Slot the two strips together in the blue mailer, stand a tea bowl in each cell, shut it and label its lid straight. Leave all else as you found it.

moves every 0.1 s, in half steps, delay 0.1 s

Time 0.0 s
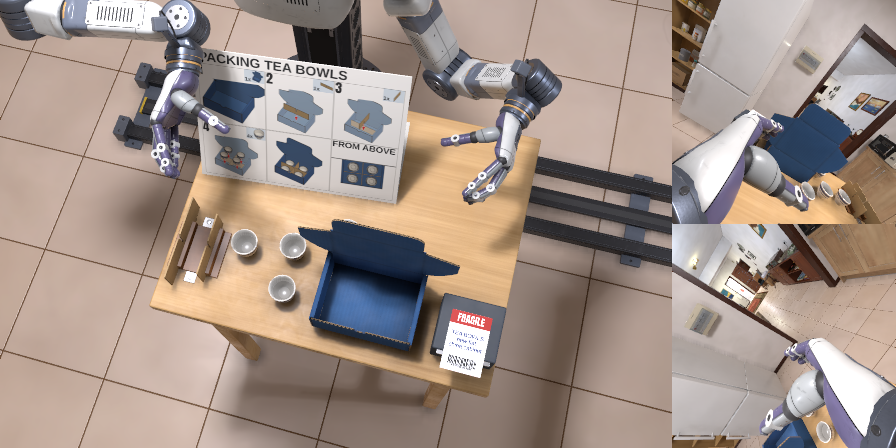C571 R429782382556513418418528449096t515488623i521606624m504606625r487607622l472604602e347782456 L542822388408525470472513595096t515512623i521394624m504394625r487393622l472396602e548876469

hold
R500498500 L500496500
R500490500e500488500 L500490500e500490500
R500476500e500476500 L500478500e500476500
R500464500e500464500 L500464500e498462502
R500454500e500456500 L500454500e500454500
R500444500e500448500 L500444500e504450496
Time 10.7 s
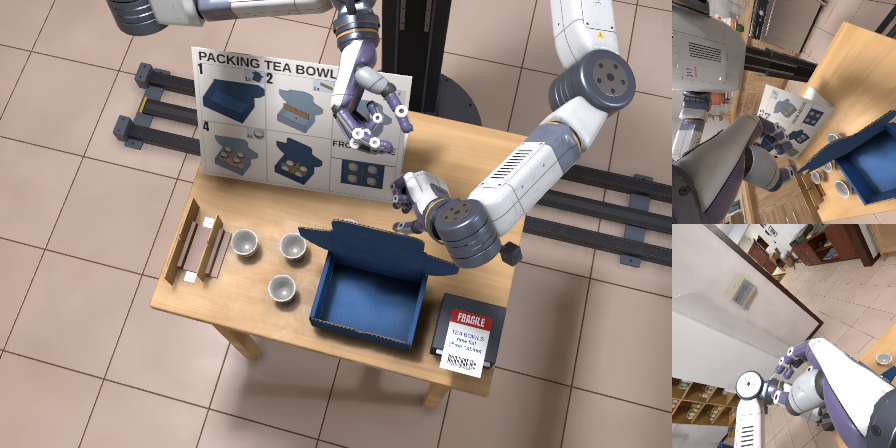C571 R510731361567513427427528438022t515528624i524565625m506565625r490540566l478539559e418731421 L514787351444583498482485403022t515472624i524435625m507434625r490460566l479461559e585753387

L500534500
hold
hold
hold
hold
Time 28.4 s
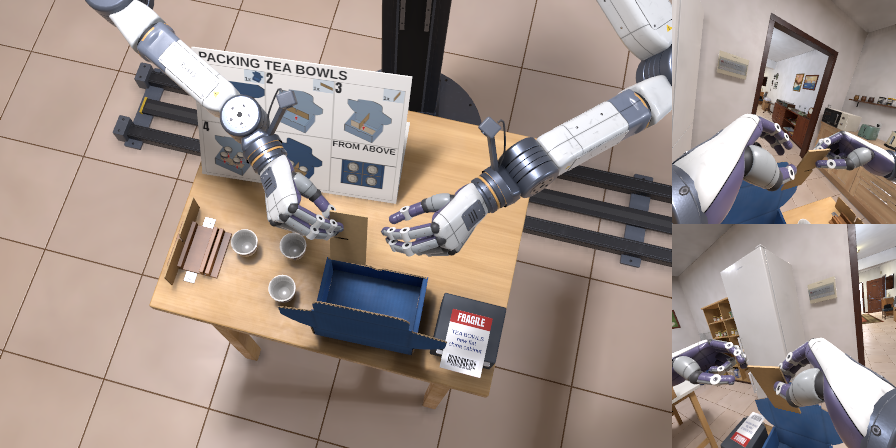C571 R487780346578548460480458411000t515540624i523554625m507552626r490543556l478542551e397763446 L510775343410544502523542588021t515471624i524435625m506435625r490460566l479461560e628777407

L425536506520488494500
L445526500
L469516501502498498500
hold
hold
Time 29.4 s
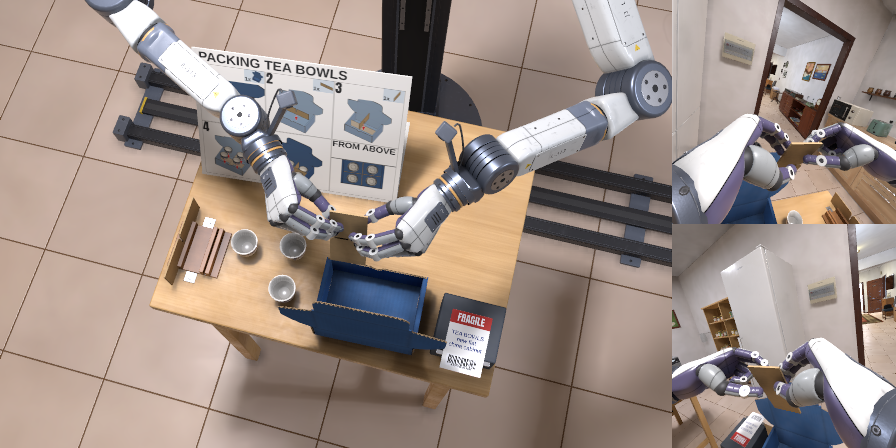C571 R487780346578548460480458411000t515540624i523554625m507552626r490543556l478542551e397763446 L498781344412547502519531593021t515471624i524435625m506435625r490460566l479461560e614789405

hold
hold
hold
Lt500495500i499503501m500505500
hold
Lt500495500i500504500m500505500
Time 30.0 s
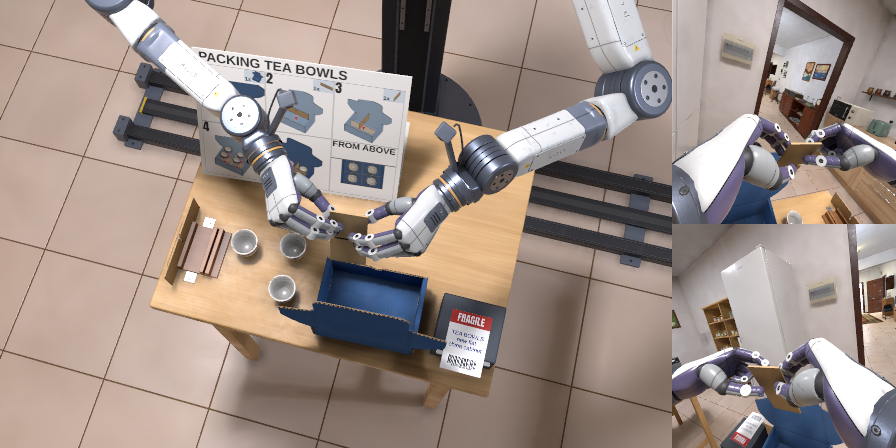C571 R487780346578548460480458411000t515540624i523554625m507552626r490543556l478542551e397763446 L497781343412547502519531593017t515469624i524436626m506438625r490460566l479461560e614789405

Lt500495500i500506500m500505500
Lt500496500i500506500m500505500
Lt500495500i500506500m500505500
Lt500495500i500507500m500505500
Lt500495500i500506500m500505500
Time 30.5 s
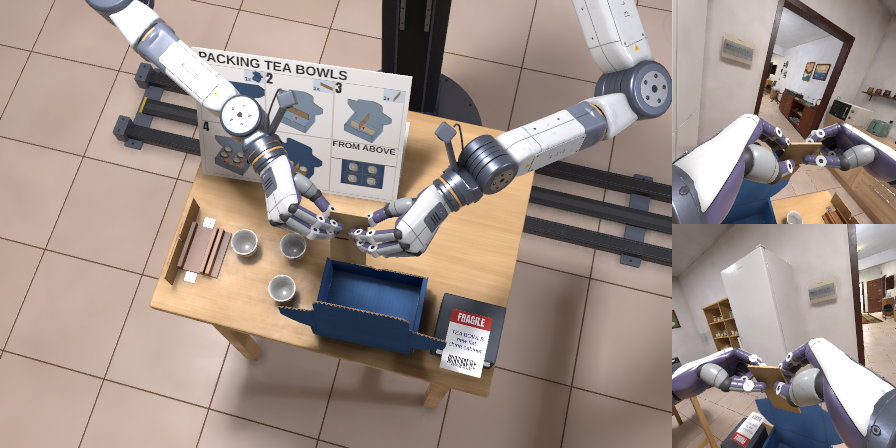C571 R487780346578548460480458411000t515540624i523554625m507552626r490543556l478542551e397763446 L497781343412547502519531593002t515462625i524444626m506445626r490460566l479461560e614789405

Lt500498499i500502499m500501499
Lt501493497i499503498m500503498r500500499l500500499
Lt502488495i498504497m500504497r500500497l501500497
Lt502487495i498505497m500506497
Li498506498r500500497l501499497
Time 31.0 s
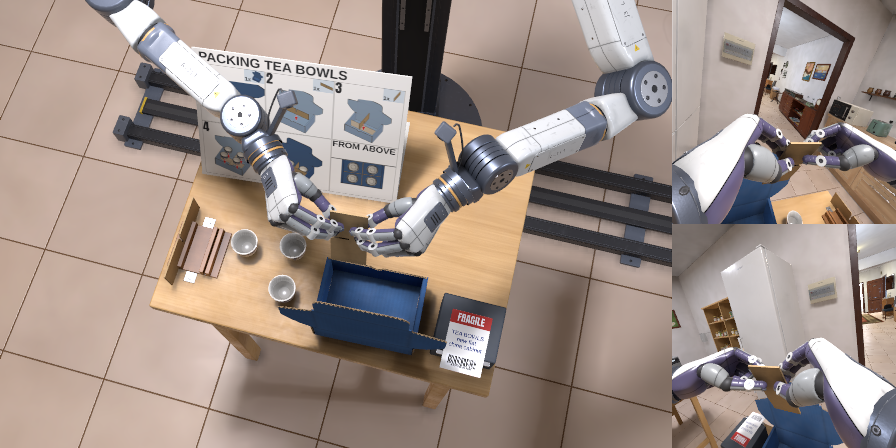C571 R487780346578548460480458411000t515540624i523554625m507552626r490543556l478542551e397763446 L497781344412547502519531593000t515460624i524446625m506447625r490460564l479461558e614789405

Lr500500497l501500497
Lm499506497
Lr500500497l500500498
hold
Rt499511496i500495498 Lt501488496r500500497l500500498
hold
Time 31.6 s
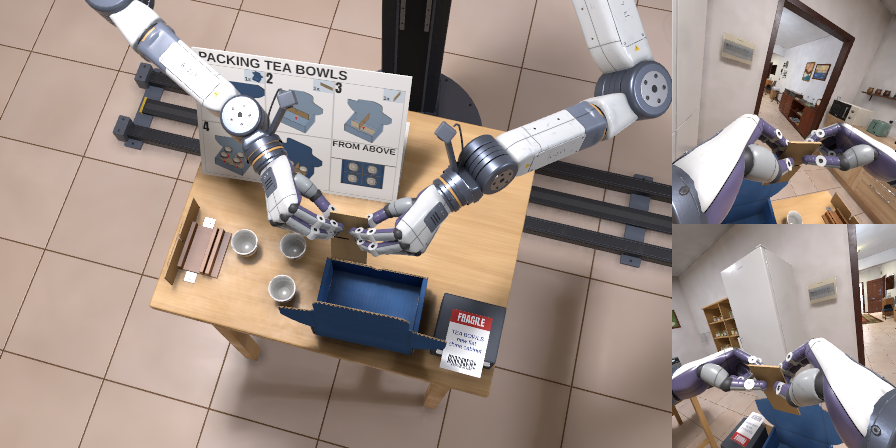C571 R487780346578548460480458411000t515540624i523554625m507552625r490543556l478542551e397763446 L497781344412547502519531593000t515460624i523446626m506447625r491460559l479461554e614789405

Lr499499498l500499498
L502500500
hold
Lr500499499l500499499
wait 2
Rt500506498i499498499m499497498 Lr500498499l500499500
Rt500501500i500499500m500499500
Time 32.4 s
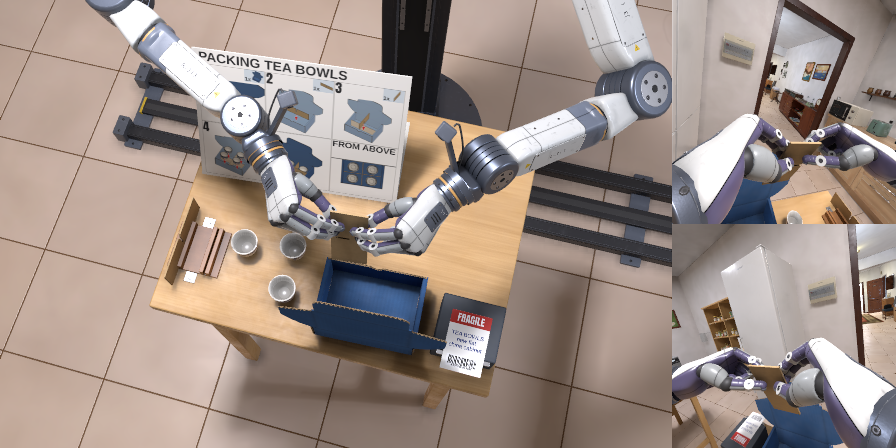C571 R487780346578548460480458411000t515540624i524554625m507552626r490543556l478542551e397763446 L498781344412547502519532593000t515460624i523447626m506447625r490459556l478459551e614789405

Rt500498500i500502500m500502500
Rt500496500i500504500m500504500
Rt500490500i501510500m500513500r500499502l500499501
Rt499490500i500509500m500511500r500497503l501498505
Rt500494500i500506500r500498506l500499504
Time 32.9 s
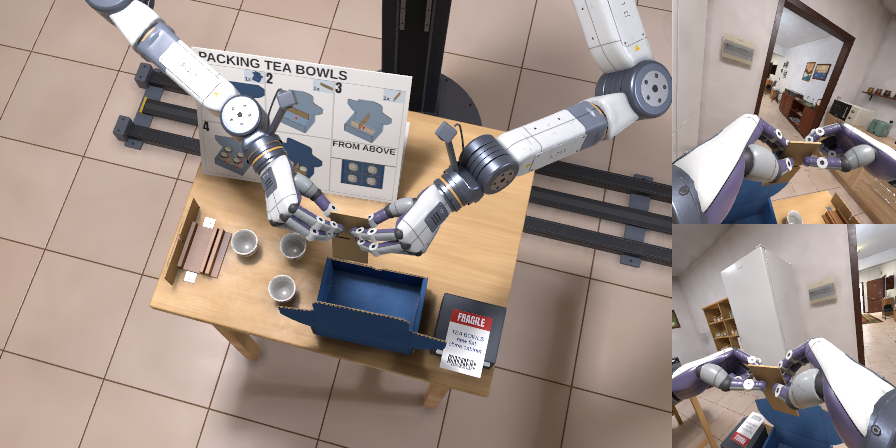C571 R487780346578548460480458411009t516535624i524559625m507558626r490543556l478542551e397763446 L498781344412547502519531593000t515460624i523446626m506447625r490457556l478458551e614789405

Rr500499504l501498504
Rl500499504
Rm499500500r500500502l501499504
R481492510500502500500r500500502
R451478526502504500500r500500502
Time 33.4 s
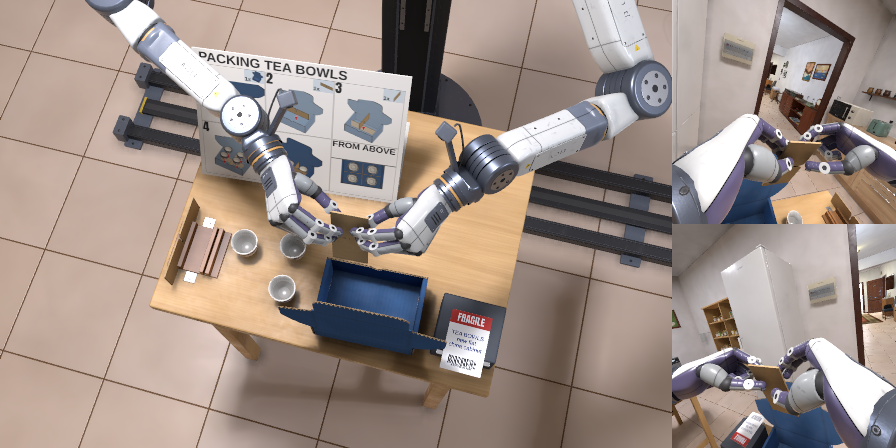C571 R487780346578548460480458411022t515529624i524565625m507565626r490541562l478539558e397763446 L498781344412547502519531593000t515460624i523446626m506447625r490457556l478458551e614789405

R425482540508514502500r500500502l500500501
R420510545516526500500r500500502
R424546544523540499500r500500502 L496512509490508490500
R430564539527546500500 L489538522472522469500
R432570536528550502500 L487562530457532453500t500489496i499506498
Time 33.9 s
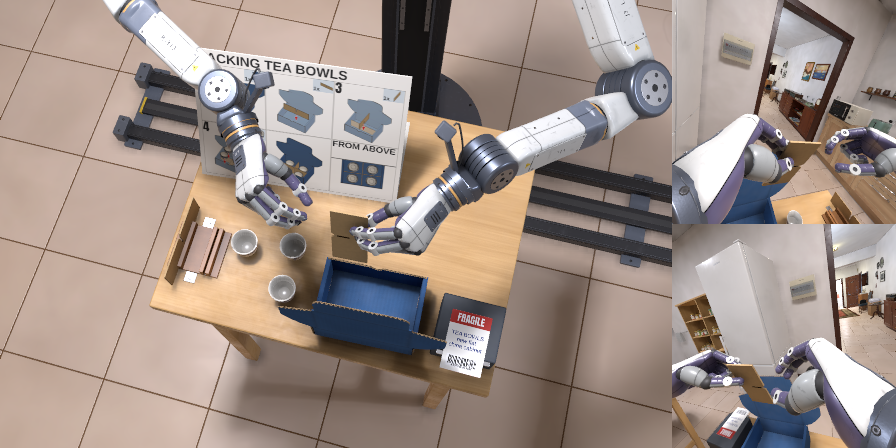C571 R472781354571552452466466412022t515529624i524565625m506565626r490540565l478539559e391758459 L497781344413549503521533592000t515460624i523446626m506447625r490457556l478458551e614788405

R432572536530550503500 L493574531451538446500
R432570536529550500500e496500516 L504576528451540446500e513416470
R432570538529550500500e498500508 L516574522450540448500e510416474
R432570536529552500500 L527574514448542449500e507426479
R434570536531552501500 L537574508448544449500e505438485
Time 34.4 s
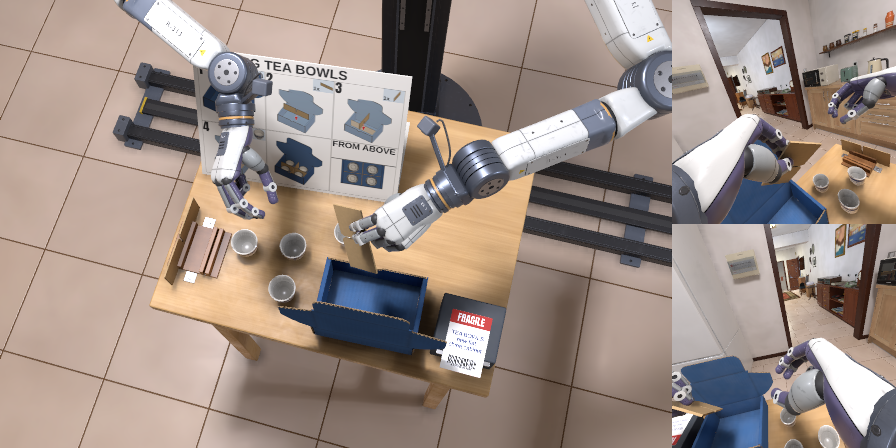C571 R454798362549564441433484427022t515529624i524565625m506565626r490540566l478539559e389759465 L498799351440580500562546564000t514460624i523447626m506447625r490457556l478458551e617771398

R433572534531552501500 L549572501448546449500e505446489
R433572534531550501500 L558570497449546452500
R433570532530550503500 L570566491449548454500
R431570532530550503500 L580564483449548454500
R433570532531552501500 L592556476449550454500
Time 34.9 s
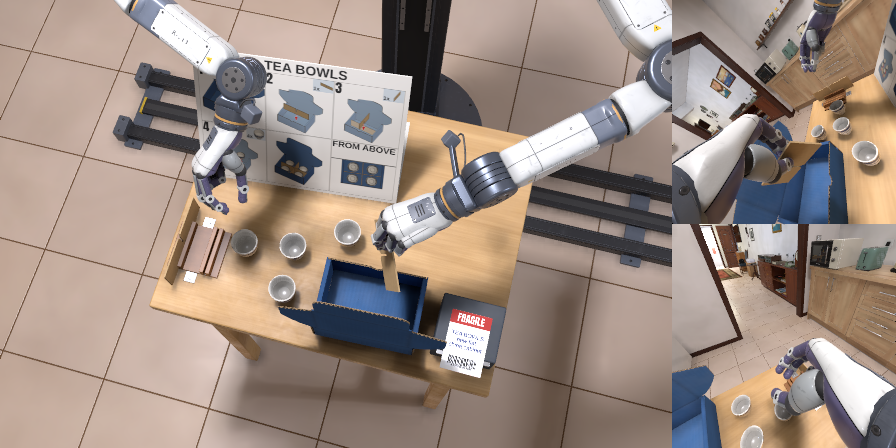C571 R437815371524579443409498459022t515529624i524565625m506565626r490540566l478539559e390761464 L511816350472594478593532518000t514460624i523447626m506447625r490457556l478458551e620761397

R432570530529552500500e512514472 L601550470451550454500
R431570532529552500500 L586536474461542463500
R431570532531550501500 L551520485478524479500
R431572532531550501500
R429572531531550501500
